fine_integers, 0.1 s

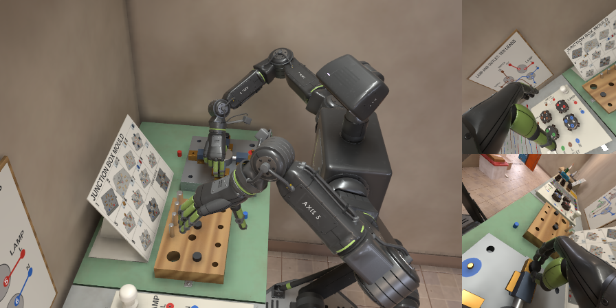R 406 -199 93, 0 0 -100, -1 100 0, 20, tips 14 29 124, 24 65 125, 6 64 125, -10 43 56, -22 42 51. L 353 389 471, 0 0 -100, -100 0 0, 96, tips 15 12 123, 21 -106 124, 4 -106 125, -13 -107 122, -28 -104 102. Base. Camera 278 1019 1173, 6 -77 -63, -99 -10 3
40556,-19907,9314,85,-31383,40,2012,1421,2940,12370,2373,6456,12506,558,6447,12484,-1047,4265,5569,-2193,4156,5109,35284,38903,47084,22201,-22188,-11,9600,1504,1195,12310,2111,-10563,12425,402,-10617,12531,-1256,-10692,12153,-2815,-10435,10223,0,0,0

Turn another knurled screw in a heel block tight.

40563,-19862,9488,67,-31459,-12,606,1526,3538,12175,2273,6156,12406,558,6246,12384,-1071,4275,5541,-2136,4109,5144,35237,38917,47098,22202,-22188,3,9600,1502,1194,12310,2112,-10563,12425,402,-10616,12531,-1257,-10692,12153,-2816,-10435,10224,0,6,3
